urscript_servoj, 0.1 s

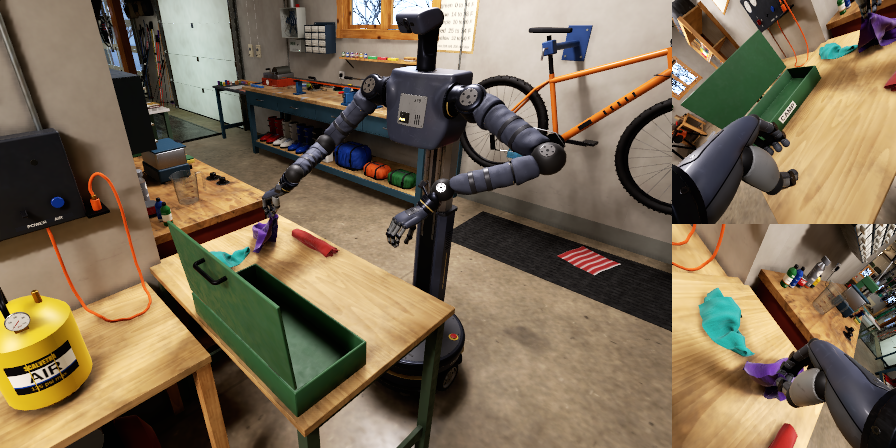R joints 27 35 -40 85 3 -90 94, 551 -365 179, 2 -5 -100, 42 -90 5, 0, tips 16 46 121, 20 60 126, 4 57 125, -13 52 122, -27 54 109. L joints 34 70 -75 123 17 -34 54, 422 213 236, 11 -10 -99, -88 46 -14, 36, tips 14 -21 125, 21 -72 125, 4 -73 125, -13 -73 121, -27 -75 109. Torso joints 936. Base. Camera 1371 953 926, -59 -66 -46, -74 68 -2
servoj([0.4714, 0.6044, -0.6925, 1.4815, 0.0545, -1.5775, 1.6355]) # right
rq_move(255) # right
set_thumb([0.016, 0.046, 0.121]) # right
set_index([0.020, 0.060, 0.126]) # right
set_middle([0.004, 0.057, 0.125]) # right
set_ring([-0.013, 0.052, 0.122]) # right
set_little([-0.027, 0.054, 0.109]) # right
servoj([0.6021, 1.2166, -1.3014, 2.1525, 0.2982, -0.5891, 0.9480]) # left
rq_move(159) # left
set_thumb([0.014, -0.021, 0.125]) # left
set_index([0.021, -0.072, 0.125]) # left
set_middle([0.004, -0.073, 0.125]) # left
set_ring([-0.013, -0.073, 0.121]) # left
set_little([-0.027, -0.075, 0.109]) # left
set_torso([0.936])
set_base([0.000, 0.000, 0.0000])

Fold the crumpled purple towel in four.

servoj([0.4718, 0.6050, -0.6921, 1.4838, 0.0545, -1.5785, 1.6351]) # right
set_thumb([0.019, 0.066, 0.111]) # right
set_index([0.020, 0.041, 0.118]) # right
set_middle([0.005, 0.049, 0.122]) # right
set_ring([-0.013, 0.053, 0.122]) # right
servoj([0.6012, 1.2182, -1.2990, 2.1546, 0.2991, -0.5904, 0.9466]) # left
rq_move(158) # left
set_thumb([0.015, -0.022, 0.125]) # left
set_index([0.021, -0.073, 0.125]) # left
set_ring([-0.013, -0.072, 0.121]) # left
set_little([-0.027, -0.076, 0.109]) # left
set_base([0.000, 0.000, -0.0001])
